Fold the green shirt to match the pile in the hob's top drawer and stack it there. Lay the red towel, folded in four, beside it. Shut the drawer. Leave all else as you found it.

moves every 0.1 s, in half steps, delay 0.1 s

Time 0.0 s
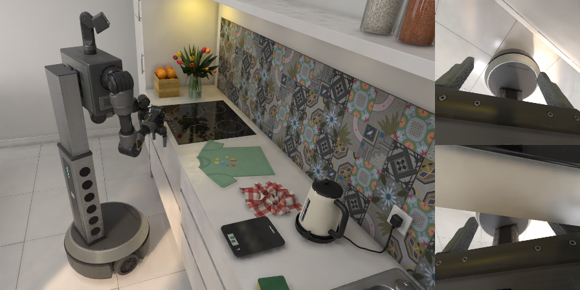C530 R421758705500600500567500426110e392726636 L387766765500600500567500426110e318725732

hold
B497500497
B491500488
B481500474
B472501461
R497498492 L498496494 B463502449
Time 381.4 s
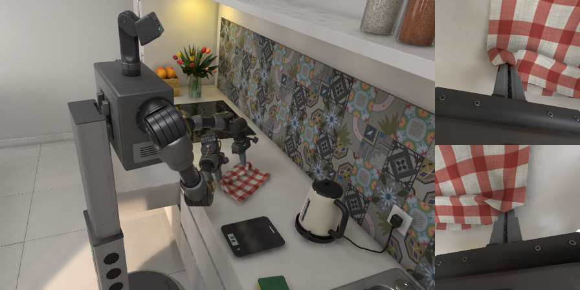C530 R515730573528596500446515418003e492692498 L548730611522597488440504420003e467671607

Re523494498
Re522492501
Re521490505
Re522488507
Re521488511
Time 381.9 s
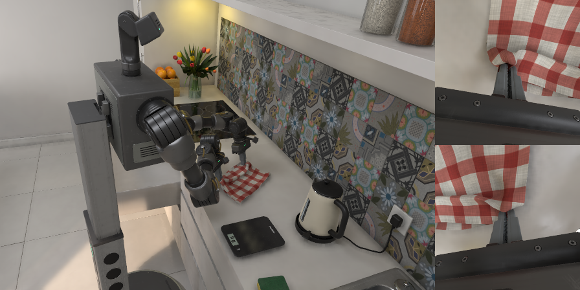C530 R515730573527596500446516418003e498690497 L548730611522597488440504420003e467671607

R499502498498502501500 L498502501501500502500
R498508501494504502500 L498508501501502504500
R496512501491508505500 L496512501501504504500
R497516503489510506500 L495516504502504506500
R495520504490510508500 L495518504500504506500
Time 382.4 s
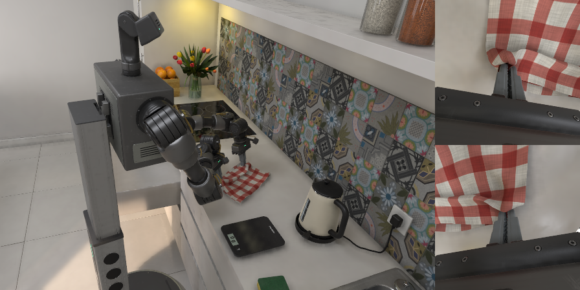C530 R515731573526596496444512418003e499688500 L547731611520597488439503421003e467671608

R495522504488510509500 L495520504501506508500
R494518502488510509500 L495520504503506508500
R496514501489508506500 L495518504502504506500
R496510500493506505514 L497512503501502504514
R495508498496504501508 L502506506501502502509
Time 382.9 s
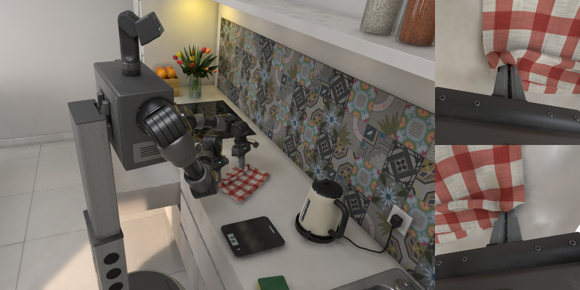C530 R514736574519597486437501423003e495687507 L546736612514598489436500423003e469668609

R493502494500502500510 L505502507500500500518
R493502492 L507502508500500500500
R495500491500500500516 L508500510500500500519
R493500492 L508500510
R495500491500500500508 L508500510500500500509
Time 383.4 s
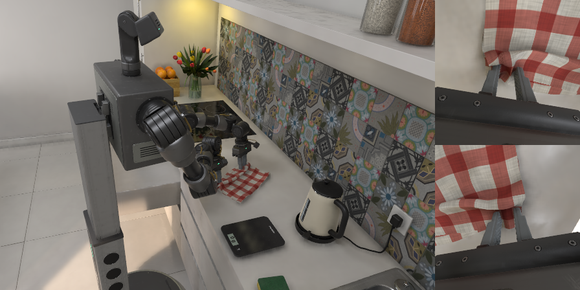C530 R513737573518597484435500424027e495687506 L547737613513599489435500424031e471665610

R493500492 L507500508
R495500493 L507500506
hold
hold
hold
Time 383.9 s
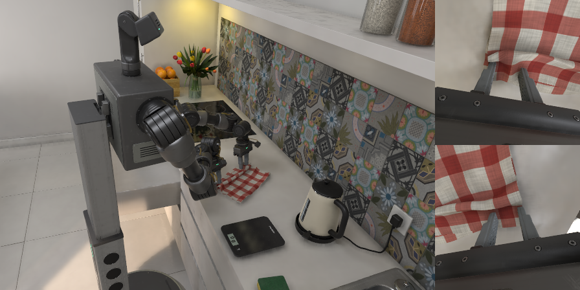C530 R512737571518597484435500424035e495688505 L549737615513599489435500424040e473663611

hold
R500480500502496495500 L500496500
R502460499505490492500 L501490502
R505452496507480491500e542492480 L501482502
R506460493505476492500e537494480 L500480500
R505474496504482494500 L501486497e509482512
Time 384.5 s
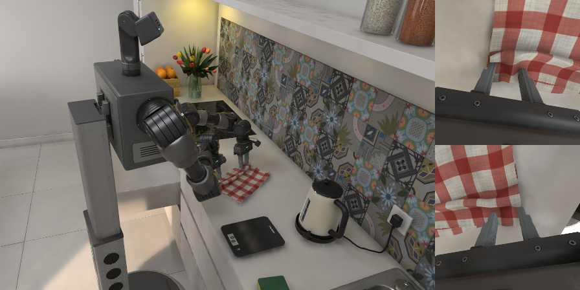C530 R512731571523597488440505420035e500687502 L549735616513599489436500424040e473663611

Le517466522
Le522456524
Le520460518
Le520458514
Le521460509
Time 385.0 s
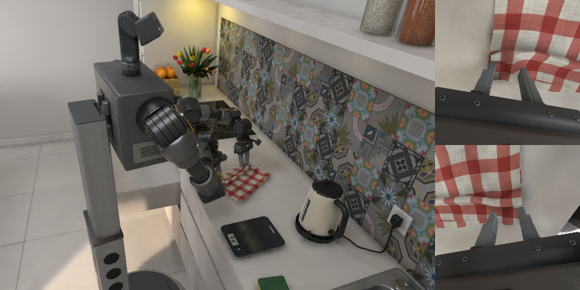C530 R513728571527596492447508415035e503687501 L549734615513599489435500424040e476656615

Le521462505
Le521464499
Le519466495
Le520470491
Le516474492
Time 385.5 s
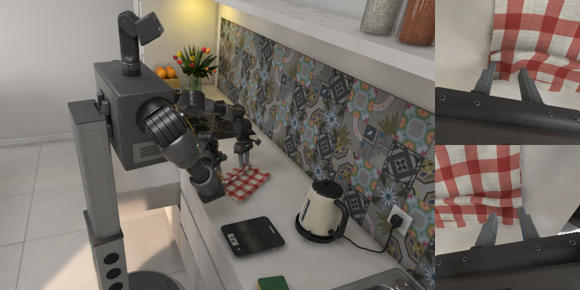C530 R513728571527596492447508416035e503687501 L549734615513599489435500424040e481647616

L500498500e517478487
Le515478488
Le512482487
hold
Le504490499
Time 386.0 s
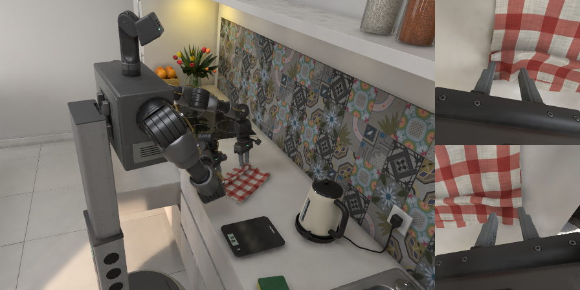C530 R513728571526596492447508416035e503687501 L549733615513599489435500424040e485642613

hold
hold
Le498494507
Re490504495
R500498500500498500510 L498498501500500500505
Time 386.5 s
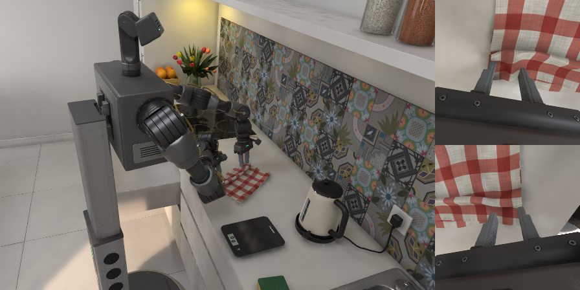C530 R513728571526596492447508416035e503687501 L549733615513598489436500423040e485641613

R503492497500490500500e489508487 L499494498
R508484493500478500500e499508481 L498486501
R513480489500468500500 L500478500
R515482488500464500500 L500476500499500498500
R517484487500464500500 L499476496499502496500
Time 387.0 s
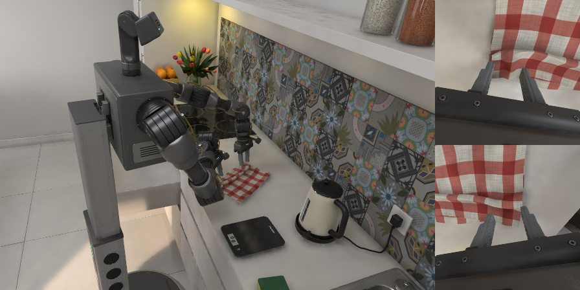C530 R514725569527596495458507410045e502689497 L549731616513599489436500423045e484639617

R516486486500466500500 L497476497498500494500
R516486486500466500500 L494476496498500494500
R515488484498466501500 L493478494496500495500
R519490482498466501500 L490480491496500495500
R520492484500466500500 L490482489498500494500
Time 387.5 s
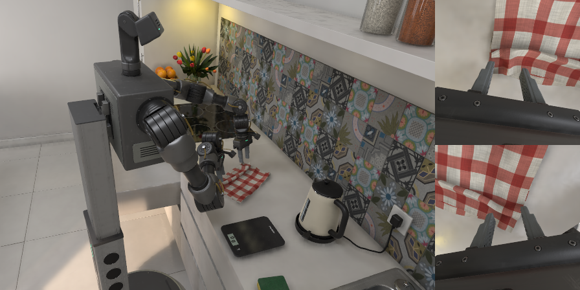C530 R518722566527596503486507401045e501691490 L548725615517598487435501424045e479639627

R518494485499466498500 L488484490498500494500
R516492486499466498500 L487484488498500494500
R515492484499466496500 L485486488496500495500e479498529
R518490485500466496500 L484488487498500494500
R518492485498466494500 L484488487
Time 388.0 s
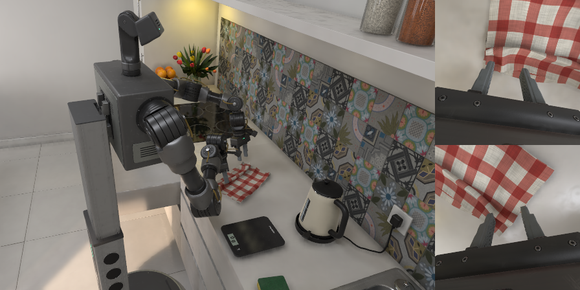C530 R522720562526596510515506401045e499694484 L545721612522597486436503423045e473640635

R518492485499466496500 L484488487499500496500
R518494485499466496500 L486488486497500497500
R518494485499466496500 L484490487496500495500
R520494484498466494500 L484492485
R520494484500466494500 L483492487499500496500
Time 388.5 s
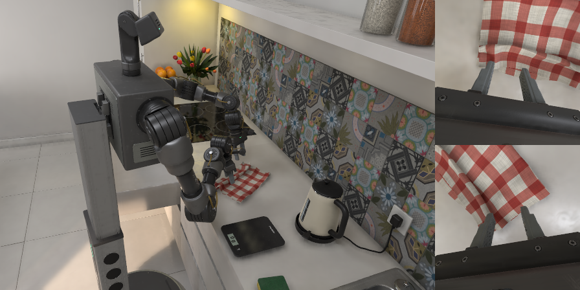C530 R527718559525595517543505410045e494696480 L542719609525596484436504423045e468641640

R519494482500466494500 L484492485499500496500
R517496483499466496500 L484492485499500496500
R518496485499468496500 L484494487499500496500
R516498486499470496500 L485496488
R513498489499476496500 L488498490497500499500
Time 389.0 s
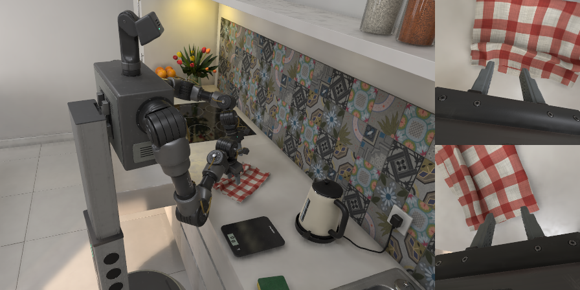C530 R531717555523594524567502426045e486698479 L538717605528594483436505423045e464642643

R509500490499482496500 L491498493497500499500
R506500493 L494498496
R503500497
hold
R500500500500500500500
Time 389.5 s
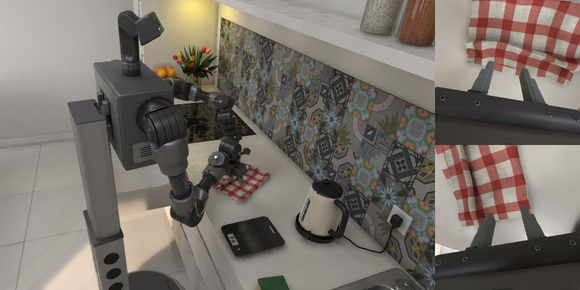C530 R533716553522594526576500435045e482699480 L536716604529594482436505423045e462643644

R500500500
hold
B500500503
B500500516
L500500500 B500500534
R499500503 L497500503 B500500548
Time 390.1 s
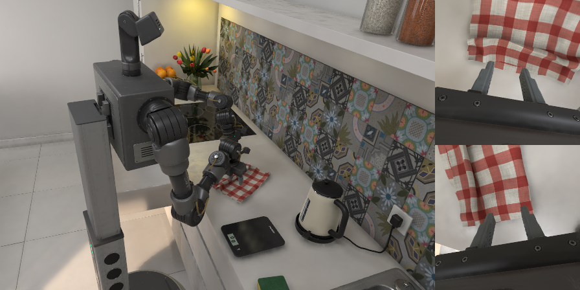C530 R533717555521594527578500437045e483699481 L534716606529594483438505421045e461643645

L496500506 B500500550
B500500540
B500500522
L504500494
R504500494 L505500492
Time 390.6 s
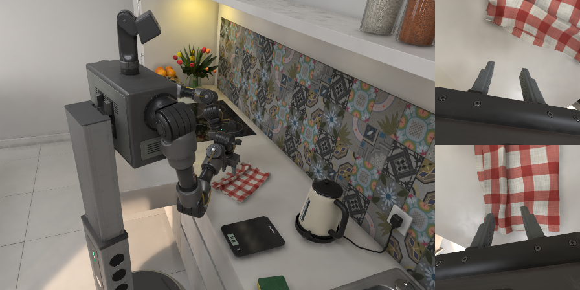C530 R526716571518594529586500448045e487699491 L520716622532594487449505414045e441643650

L504500494
hold
hold
hold
hold
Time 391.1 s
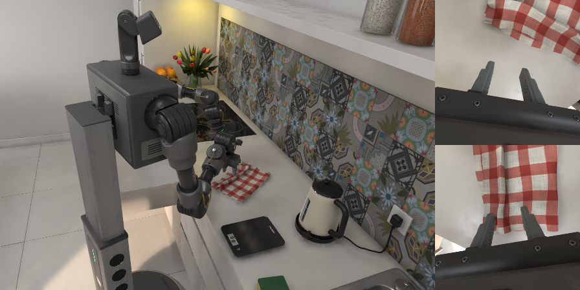C530 R526716570518594529585500448045e487699491 L520716621532594487449505414045e442643649

hold
hold
Re482500509
Re468500516
Re461500523
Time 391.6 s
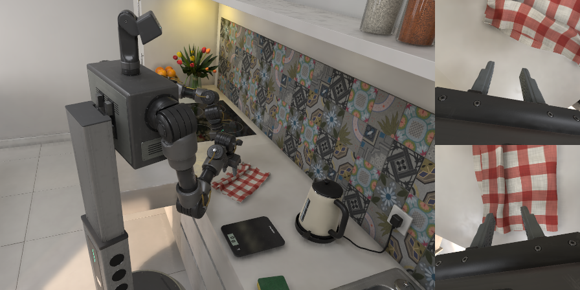C530 R526716570518594529585500448045e486699491 L521716620531594487449505414045e442643649

Re466500523
R500500500500500500540e469498524 L500500500500500500540
R504502499499496498540e478498517 L501500497500500500540
R509504497500492494540e491500503 L502502493499502498540
R514506493500486489536e502502489 L501502487497502499540
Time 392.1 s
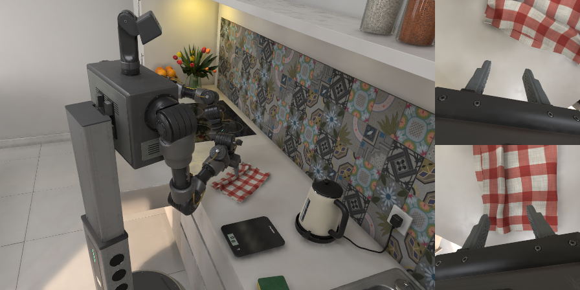C530 R527717570518594529586499449071e478698496 L521716620532594487449505414064e442643649

R521508492500482487500 L502504482497502497529
R524510491501478485500 L504502477497504497500
R527510492500476483500 L504506477496504495500
R525510493500476483500 L505504479496504495500
R523510498500476483500 L503508480494504496500
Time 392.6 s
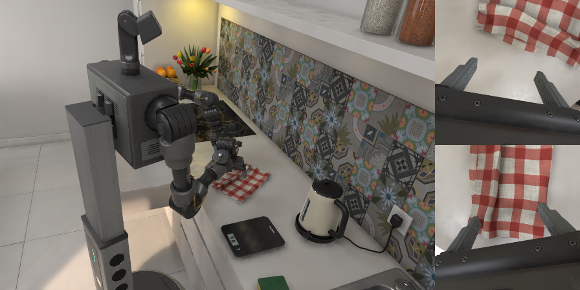C530 R532719568524591533593488464099e479699492 L522718616534593483447504416100e442645649

R521510499500476483500 L503506480
R522510501500476483500 L503508480497504497500
R522508502500476483500 L508506480496504495500
R520508503500476483500 L508508480496504495500
R519508506500476483500 L506508481494504496500
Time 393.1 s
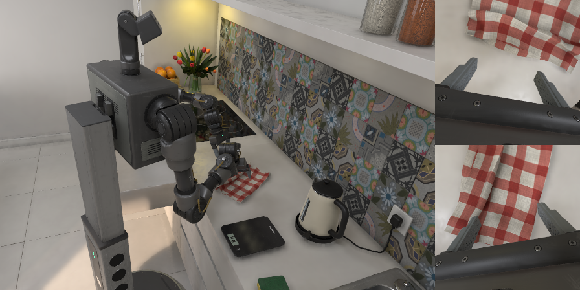C530 R537721568530588538595475484099e484699487 L523719611536591479444503417100e441648647

R516510509499474485500 L506510481494504496500
R515510512498474488500 L506510481496504495500
R514508514497474492500 L506508483496504495500
R512508515493472494500 L506508483496504495500
R511508517492472496500 L506510483495504498500
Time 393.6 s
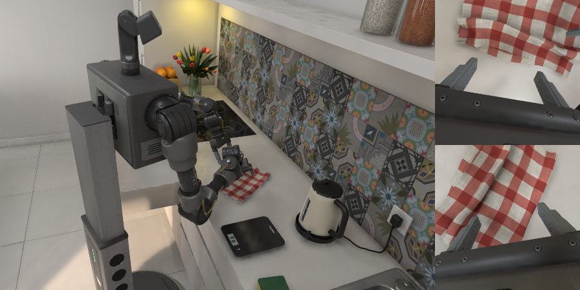C530 R541724571530585543594465505099e489699484 L524721606539589474441502419100e441651646

R513510519492472496500 L506510483497504497500
R516510520492472496500 L509510484496504495500
R518508519492472496500 L510510486496504495500
R515508518492472496500 L509512484494504496500
R513508519494472496500 L509510484494504496500
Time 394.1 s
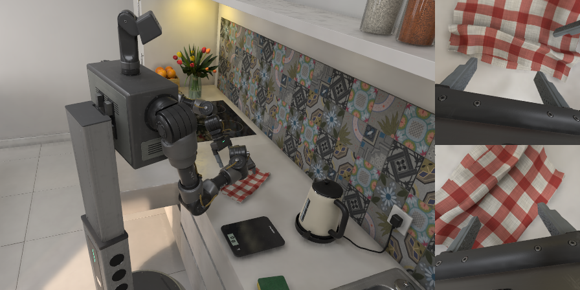C530 R545726575522587544588463529099e488697496 L526724603540586470439501421100e441653644

R513510519494472496500 L508512486496504495500
R511508517492472496500 L510510486496504495500
R509508514492472496500 L508512486497504497500
R506510511491474499500 L510510486497504497500
R503512508491476503500 L508512488497502497500
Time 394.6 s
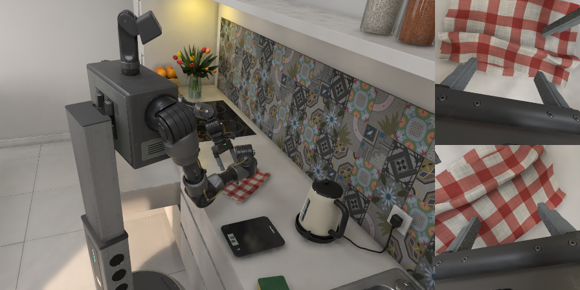C530 R548728579515589543577463552099e493694503 L529727599542584465436500423100e442656642

R500512506488478509500 L508512488
R498508505491484510500 L509516490
Re514486527 L510510492
R498500501499498503500e526492501 L505506496
Re539494485
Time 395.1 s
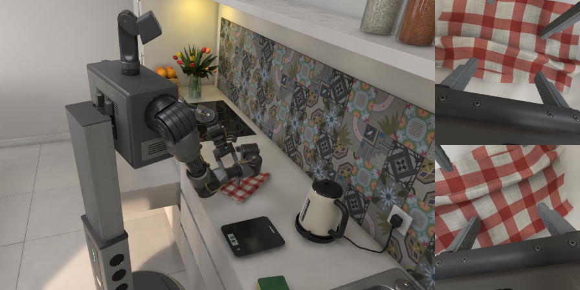C530 R547730581505592538571470563099e497690513 L531730597543583464435500424100e444658639

Re549492478
Re554492474
Re557490470
Re560488467
R500500500e562484465
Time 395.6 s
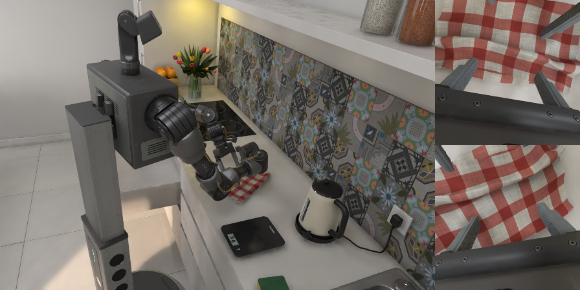C530 R547730581505592538571470564099e508688507 L531730597543583464435500424100e444658639

Re562482465
Re562478465
Re562474466
Re561470469
Re560466472
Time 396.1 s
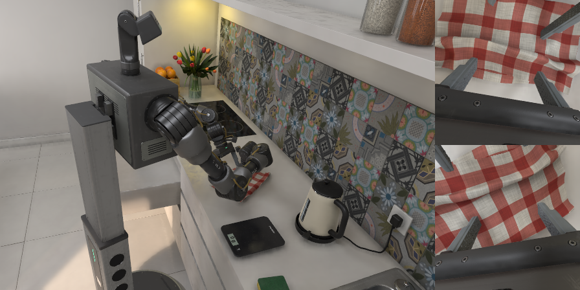C530 R547730581505592538571470564099e523683499 L531730597543583464436500424100e444658639

Re559462474
Re558458479
Re555456482
Re553452487
Re552450490
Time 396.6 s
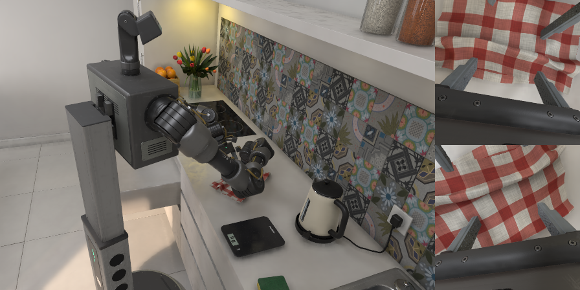C530 R547730581505592538571470564099e536674494 L531730597543583464436500424100e444658639

Re549448495
Re546446498
Re544442503
R500500500499498503500e537446508 L502502499
R497504503495490508500e523460521 L505508496
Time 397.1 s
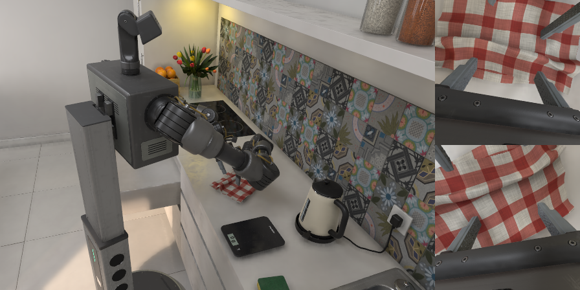C530 R547730581504592538571470564099e548661493 L531730597543583464436500424100e444657639

R497510503490484514500 L508512493
R495512504489482517500 L508514493
R494510502490484514500 L509512495
R494506502492488512500 L507510495
R496504500494492507500 L506506498
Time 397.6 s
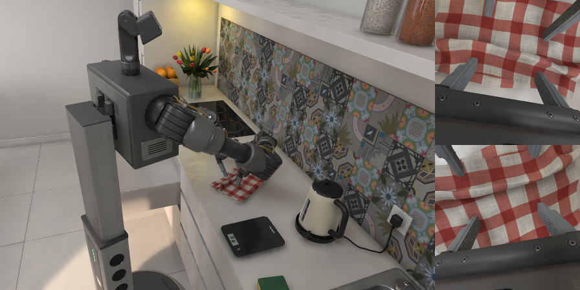C530 R547733581490595531566483573099e551655499 L533733595543583464435500424100e445658637

R498502501497496503500
L500500500
hold
hold
R498500501496498501500 L500504500
R498500501493498505500 L498506501
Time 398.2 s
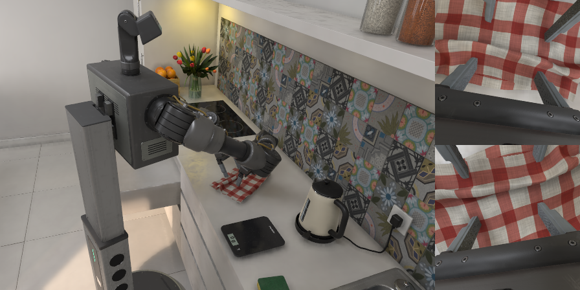C530 R546733581487595529564486576099e550654502 L533733595543583464435500424100e446659636

R499504503490496508500 L498508501
R499508503490496508500 L498510501
R497510503488494509500 L500510500
R498510501489496506500 L499510498500502500500
R497512499491496505500 L499508498
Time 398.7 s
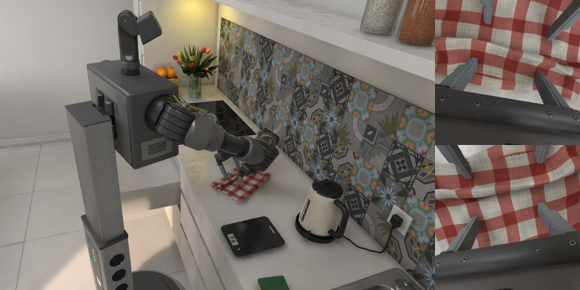C530 R546734582481596521562495578099e548651510 L533735595543583464436500424100e446660635

R499514498 L498508501
R499510498496498501500
R499504498498500501500
hold
hold
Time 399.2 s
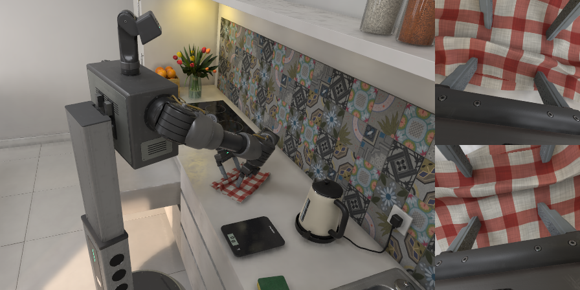C530 R545737582478596516560500580099e546651515 L533736595543583463435500424100e446660635

hold
R501500502 L498504501
L498506501501498502500
R504502500
R508502497
R512500493
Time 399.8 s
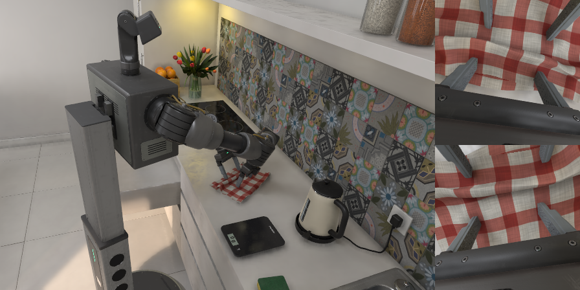C530 R546737582478596516561500580099e546651515 L533736595543583464435500424100e446660635

R516500490
R517500487
R515502488
R515500488
R515500488
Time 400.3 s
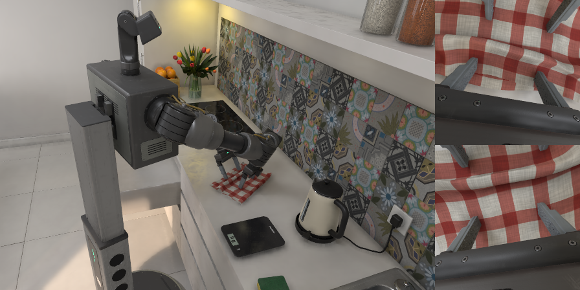C530 R549737579478596517561500580099e547650514 L533736595543583464435500424100e446660635

R515500488
R514502491
R511502494
R507500495
hold
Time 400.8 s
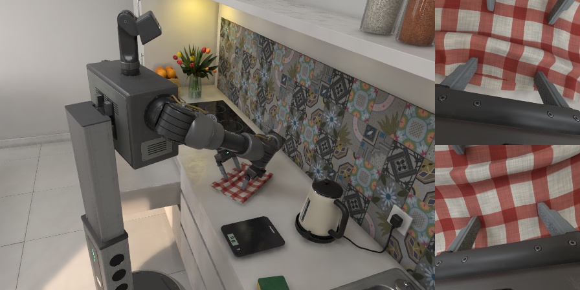C530 R552737577478596517561500580099e548649512 L533736595543583464435500424100e446660635

hold
hold
R504502499 L498508501
R509502495 L498510501
R512502491
